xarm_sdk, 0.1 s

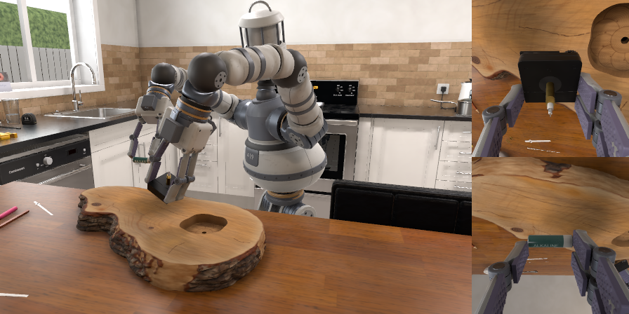R 507 203 141, 41 49 -77, -76 65 1, 48. L 520 411 121, 31 -25 -92, -44 82 -37, 55. Camera 701 1054 344, -45 -86 -25, -88 47 0
right.set_servo_cartesian([506.9, 203.0, 140.7, 179.1, 39.6, -131.2])
right.set_gripper_position(339)
left.set_servo_cartesian([520.4, 411.5, 121.1, -157.8, 8.4, -148.2])
left.set_gripper_position(392)

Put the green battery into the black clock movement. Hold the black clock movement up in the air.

right.set_servo_cartesian([503.5, 190.1, 158.7, 178.3, 40.0, -129.2])
right.set_gripper_position(271)
left.set_servo_cartesian([510.9, 387.1, 131.1, -151.0, 1.3, -145.1])
left.set_gripper_position(323)
